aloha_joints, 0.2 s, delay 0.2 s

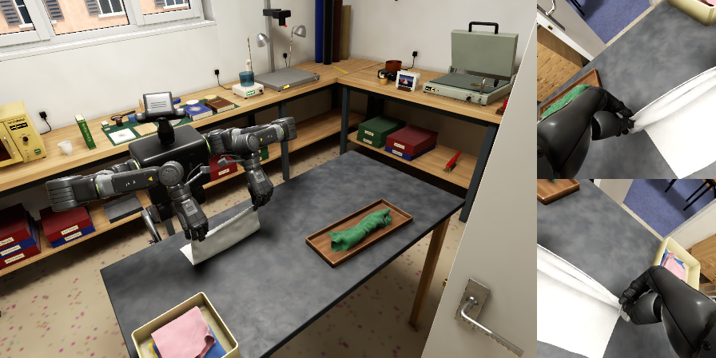R joints 130 34 -101 102 95 -79 69, 504 -99 131, -23 5 -97, 97 0 -23, 0, tips 11 48 121, 19 52 125, 3 57 127, -13 47 122, -27 49 110. L joints 117 38 -84 103 86 -92 67, 503 118 131, -23 -5 -97, -97 0 23, 0, tips 17 -49 124, 24 -57 127, 4 -43 123, -12 -47 122, -28 -49 109. Torso joints 179. Base. Camera 1292 -344 823, -70 47 -54, 59 80 -8
[2.039, 0.657, -1.458, 1.801, 1.506, -1.598, 1.167, 0.00, 0.017, -0.049, 0.124, 0.024, -0.057, 0.127, 0.004, -0.043, 0.123, -0.012, -0.047, 0.122, -0.028, -0.049, 0.109, 2.272, 0.601, -1.764, 1.782, 1.653, -1.384, 1.197, 0.00, 0.011, 0.048, 0.121, 0.019, 0.052, 0.125, 0.003, 0.057, 0.127, -0.013, 0.047, 0.122, -0.027, 0.049, 0.110, 0.179, 0.000, 0.000, 0.000]

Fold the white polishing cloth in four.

[1.984, 0.613, -1.502, 1.658, 1.500, -1.547, 1.077, 0.00, 0.020, -0.083, 0.105, 0.019, -0.032, 0.116, 0.005, -0.038, 0.120, -0.012, -0.047, 0.122, -0.028, -0.049, 0.109, 2.185, 0.544, -1.786, 1.631, 1.658, -1.369, 1.103, 0.00, 0.019, 0.072, 0.107, 0.020, 0.035, 0.117, 0.005, 0.043, 0.120, -0.013, 0.047, 0.122, -0.027, 0.049, 0.110, 0.180, 0.000, 0.000, 0.000]
